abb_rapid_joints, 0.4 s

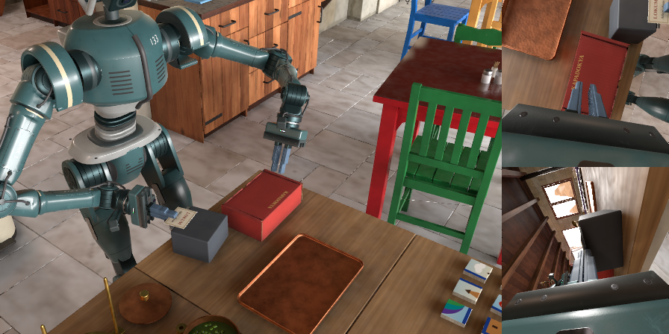R joints 20 49 -94 117 -79 -65 22, 345 -102 76, 93 37 -4, -4 -2 -100, 0. L joints 52 53 -55 104 83 -75 -37, 470 185 149, 12 -43 -90, -98 -20 -4, 13. Torso joints 422. Base. Camera 1225 -722 942, -57 60 -56, 73 69 0
T_ROB_R: MoveAbsJ [20.4,48.9,-93.9,117.3,-78.8,-64.9,22.5], vmax, fine, tool0;
T_ROB_R: g_MoveTo 0.1;
T_ROB_L: MoveAbsJ [51.8,52.7,-55.5,104.4,82.6,-74.8,-36.5], vmax, fine, tool0;
T_ROB_L: g_MoveTo 12.7;
Set_torso [422.5];
Set_base [0.0,0.0,0.0];

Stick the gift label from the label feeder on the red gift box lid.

T_ROB_R: MoveAbsJ [21.9,47.2,-92.6,115.2,-77.0,-63.1,22.7], vmax, fine, tool0;
T_ROB_R: g_MoveTo 20.1;
T_ROB_L: MoveAbsJ [51.8,52.6,-55.5,104.0,82.8,-74.9,-36.8], vmax, fine, tool0;
Set_base [-0.1,-0.1,0.0];
